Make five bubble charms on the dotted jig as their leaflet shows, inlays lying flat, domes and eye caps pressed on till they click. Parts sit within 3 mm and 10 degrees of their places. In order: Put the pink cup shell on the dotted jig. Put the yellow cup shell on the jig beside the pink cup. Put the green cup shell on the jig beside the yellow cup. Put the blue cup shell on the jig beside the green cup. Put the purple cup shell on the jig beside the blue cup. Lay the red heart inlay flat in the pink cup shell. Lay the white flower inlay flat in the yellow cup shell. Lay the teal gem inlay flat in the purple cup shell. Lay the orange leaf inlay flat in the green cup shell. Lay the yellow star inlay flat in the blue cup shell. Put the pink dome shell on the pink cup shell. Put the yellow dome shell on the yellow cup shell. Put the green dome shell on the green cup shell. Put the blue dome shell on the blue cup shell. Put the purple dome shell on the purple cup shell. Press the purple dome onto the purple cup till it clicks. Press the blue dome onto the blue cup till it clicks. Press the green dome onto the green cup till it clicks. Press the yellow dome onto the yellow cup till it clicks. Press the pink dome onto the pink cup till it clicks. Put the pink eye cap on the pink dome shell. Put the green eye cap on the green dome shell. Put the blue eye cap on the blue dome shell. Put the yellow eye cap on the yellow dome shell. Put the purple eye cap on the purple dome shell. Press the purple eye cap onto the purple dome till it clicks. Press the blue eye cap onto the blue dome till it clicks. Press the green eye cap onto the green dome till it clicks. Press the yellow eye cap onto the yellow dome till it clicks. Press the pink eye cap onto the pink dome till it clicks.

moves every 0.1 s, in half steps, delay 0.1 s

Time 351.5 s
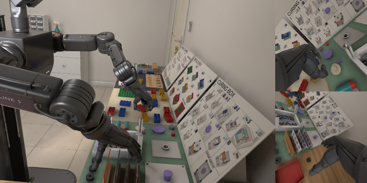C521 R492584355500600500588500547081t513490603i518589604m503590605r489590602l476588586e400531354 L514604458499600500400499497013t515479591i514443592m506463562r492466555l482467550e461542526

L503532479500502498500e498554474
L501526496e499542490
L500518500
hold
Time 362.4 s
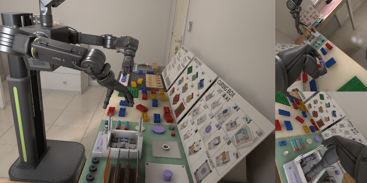C521 R486584438500600500588500547081t513490603i518589604m503590605r489590602l476588586e394531437 L487588542500600499511501599003t515473591i516452592m506463556r492465550l482466545e455555629

B494571500
B494568499
B494564499
B495559500
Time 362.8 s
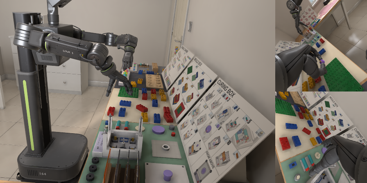C521 R484584467500600500588500547081t513490603i518589604m503590605r489590602l476588586e392531466 L486588572500600499511501599003t515473591i516452592m506463556r492465550l482466545e453555658

B495554500
B495548499
B496541499
B497534500
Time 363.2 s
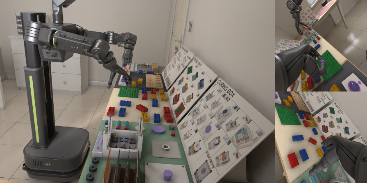C521 R483584490500600500589500547081t513490603i518589604m503590605r489590602l476588586e390531489 L485588594500600499511501599003t515473591i516452592m506463556r492465550l482466545e452555680

B498527500
B498519500
B499511500
hold
